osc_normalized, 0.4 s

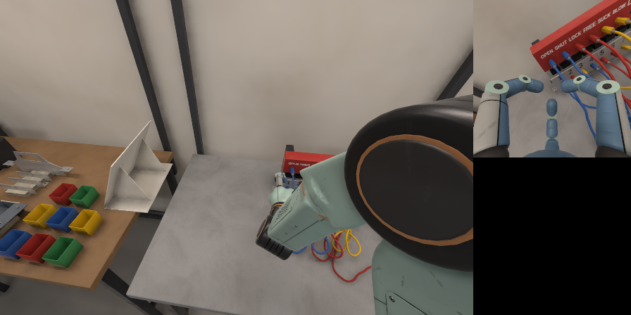R 505 112 1062, 92 -21 -33, -39 -50 -77, 30, tips 0 -23 133, 20 12 133, -20 11 133. Base. Camera 55 223 1565, 74 11 -66, 14 -99 0

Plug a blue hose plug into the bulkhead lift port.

[0.000, 0.000, 0.000, 0.000, 0.000, 0.000, 0.58, 0.000, 0.000, 0.000, 0.000, 0.000, 0.000, 0.000, 0.000, 0.000, -0.400, -0.131, 0.000]
